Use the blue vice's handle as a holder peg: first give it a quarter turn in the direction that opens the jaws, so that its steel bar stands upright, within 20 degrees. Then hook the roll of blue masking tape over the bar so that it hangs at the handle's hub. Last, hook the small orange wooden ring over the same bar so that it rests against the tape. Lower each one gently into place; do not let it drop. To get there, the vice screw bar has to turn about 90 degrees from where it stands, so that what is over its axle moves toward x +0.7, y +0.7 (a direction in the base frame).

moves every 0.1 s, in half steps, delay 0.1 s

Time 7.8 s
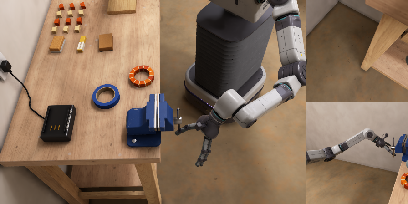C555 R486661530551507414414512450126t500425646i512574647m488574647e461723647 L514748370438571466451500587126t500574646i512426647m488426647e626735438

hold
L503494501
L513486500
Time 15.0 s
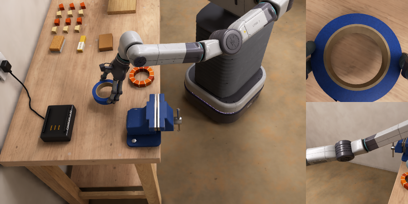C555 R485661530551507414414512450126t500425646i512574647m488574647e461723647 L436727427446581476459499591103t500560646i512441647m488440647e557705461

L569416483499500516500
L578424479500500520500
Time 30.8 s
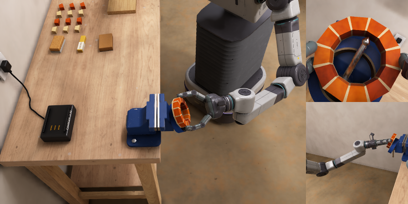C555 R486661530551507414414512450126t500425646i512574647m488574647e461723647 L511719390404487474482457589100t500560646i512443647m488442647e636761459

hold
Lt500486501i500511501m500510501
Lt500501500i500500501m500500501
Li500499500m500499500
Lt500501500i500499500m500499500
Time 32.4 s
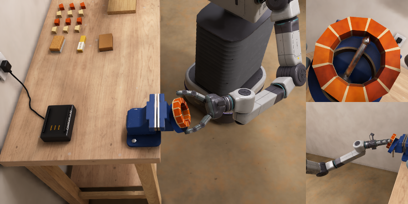C555 R486661530551507414414512450126t500425646i512574647m488574647e461723647 L511719390404487474482457589125t500572645i512430646m488430647e637761459

L558488515500500496500
L563480517500502491500
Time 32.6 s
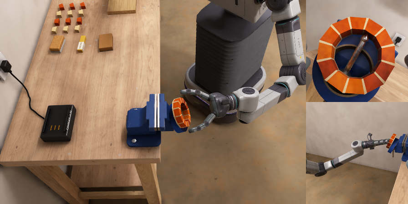C555 R486661530551507414414512450126t500425646i512574647m488574647e461723647 L516719391404487474482458589125t500572645i512430646m488430647e642761460

L568472517499502483500
L562468515500500480500
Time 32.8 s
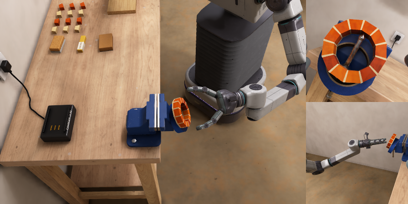C555 R486661530551507414414512450126t500425646i512574647m488574647e461723647 L523717393404491475481458589125t500572645i512430647m488430647e650757460

L549472515500500482500
L529482511499500487500
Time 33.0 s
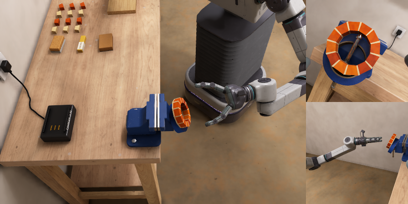C555 R486661530551507414414512450126t500425646i512574647m488574647e461723647 L531713395403499474477460589125t500572645i512430647m488430647e664744457

L511490506
hold
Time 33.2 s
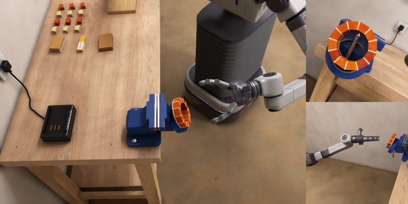C555 R486661530551507414414512450126t500425646i512574647m488574647e461723647 L533712396403503474475461589125t500572645i512430647m488430647e666742457

hold
hold
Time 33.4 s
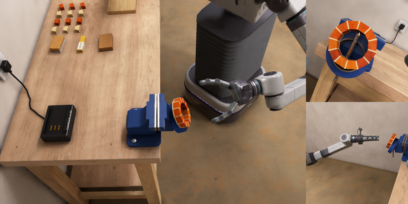C555 R486661530551507414414512450126t500425646i512574647m488574647e461723647 L533712396403503474475462589125t500572645i512430647m488430647e666742457

hold
hold
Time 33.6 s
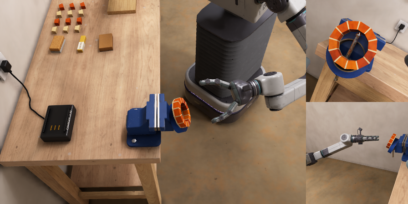C555 R486661530551507414414512450126t500425646i512574647m488574647e461723647 L533712396403503474475462589125t500572645i512430647m488430647e666742457

hold
hold
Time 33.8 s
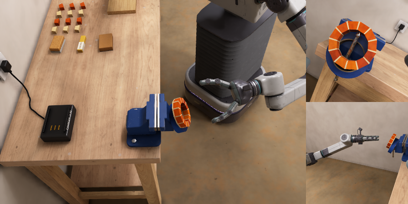C555 R486661530551507414414512450126t500425646i512574647m488574647e461723647 L533712396403503474475462589125t500572645i512430647m488430647e666742457

hold
hold
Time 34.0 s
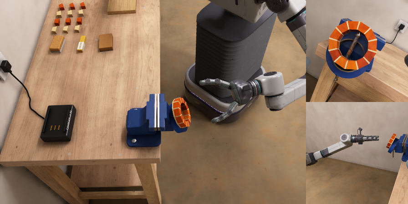C555 R486661530551507414414512450126t500425646i512574647m488574647e461723647 L533712396403503474475462589125t500572645i512430647m488430647e666742457

hold
hold
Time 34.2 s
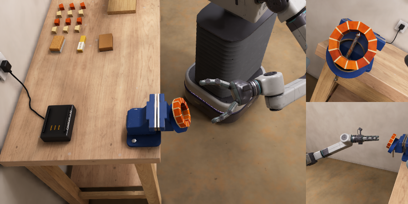C555 R486661530551507414414512450126t500425646i512574647m488574647e461723647 L533712396403503474475462589125t500572645i512430646m488430647e666742457

done
